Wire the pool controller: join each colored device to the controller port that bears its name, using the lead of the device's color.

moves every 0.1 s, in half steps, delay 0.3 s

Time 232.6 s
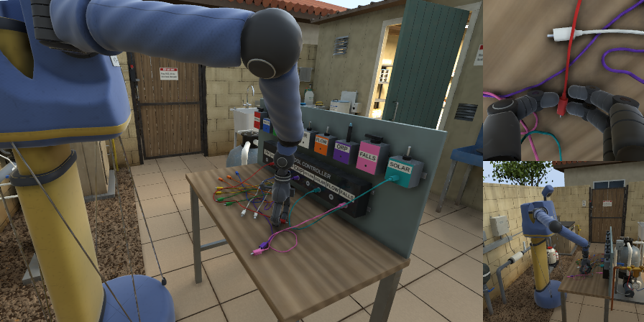C519 R540636461500600500538500593010t500482659i515515660m485515661e512483378

Ri500495500
Rt500499500i500495500
Ri500495500
Ri500495500
Rt500509497i500495497m500495498
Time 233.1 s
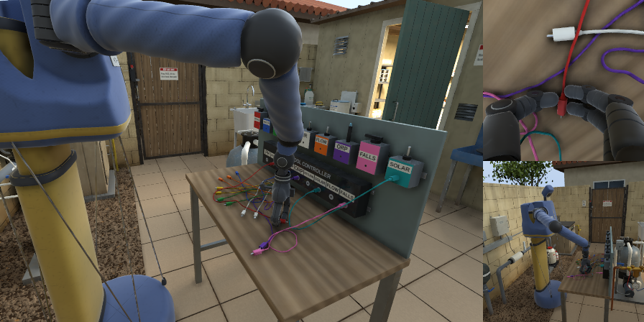C519 R540636461500600500538500593010t500480659i515509660m485516660e512484378

Rt500517491i500490493m500489494
Rt500522487i500485489m500483491
hold
R498496500t500518489i500484490
R496484499t500516491i500486491m500485492
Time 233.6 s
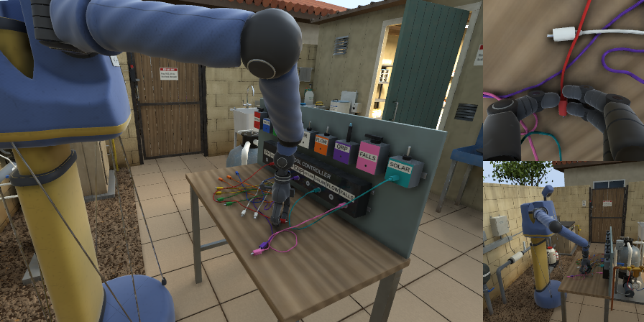C519 R540636461500600500538500593005t500484657i515507659m485515659e512484378

R494468501500498500500i500486492e499482494
R487440504500496500500t500513494i500488494m500487494e497466485
R477416502500494500500e491454472
R463396501500492500500t500514492i500487492m500486493e488446467
R451386498500490500500t500516491i500485491m500484492e485442464
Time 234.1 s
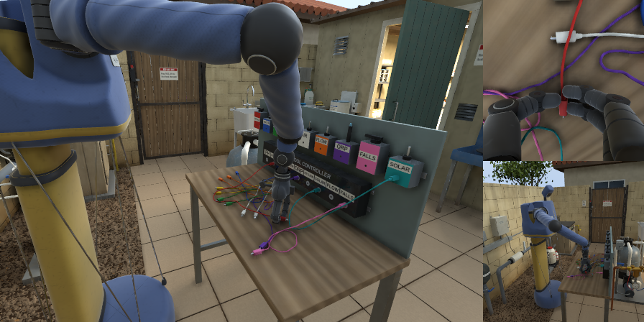C519 R539630461500600500536500593004t500484657i515507660m485515660e511479376

R443384499500488500500t500518489i500484490m500483491
R439388500500488502500t500519488i500483489m500482490
R432394503498488502500e483448472
R429394508498488502500e486442479
R423398517498488502500e490448490
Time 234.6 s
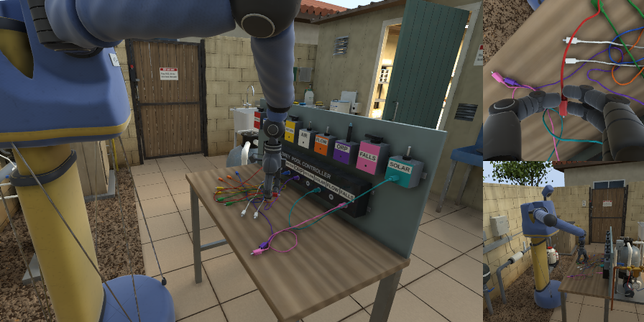C519 R526601460501600501527499596004t500485657i515507660m485515661e506464365

R417402528500488502500e494452501
R415408536500488502500
R414412544497490504500
R412420552497490504500
R411424558500488502500e517450556
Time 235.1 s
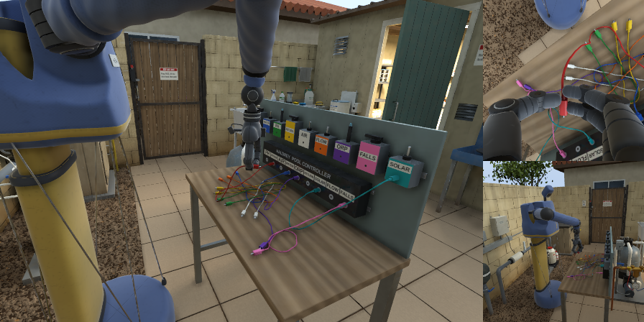C519 R506575464502600501517499599004t500485657i515507660m485515661e504450363

R410428564500488502500e520444563
R409432568500490502500
R410438574500490502500
R415442581500490502500e522450604
R421450590500490502500e519450618
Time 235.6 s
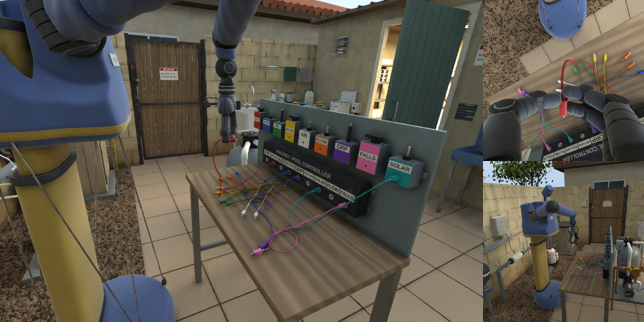C519 R483555479502600500507499600004t500485657i515507660m485515661e510435381

R425454599500488502500e516454624
R430462604500488502500e511464629
R439468610500490502500e504470631
R450478617500490502500e503484627
R458486620502488502500e496492624
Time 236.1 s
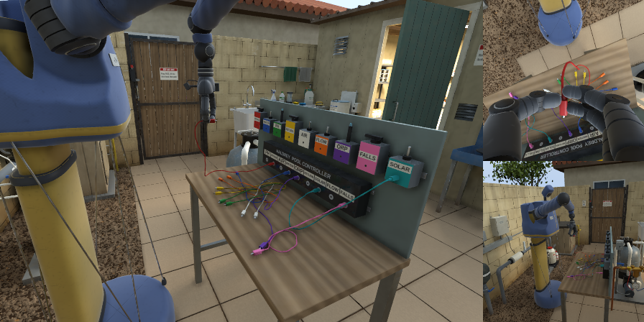C519 R463543502502600500497500600004t500485657i515507660m485515661e514421416

R466494622502488502500e486482620
R473498623502490500500e470460618
R481504625502490498500e471474613
R489508626502490500500e477502604
R500514624502490500500e483520595
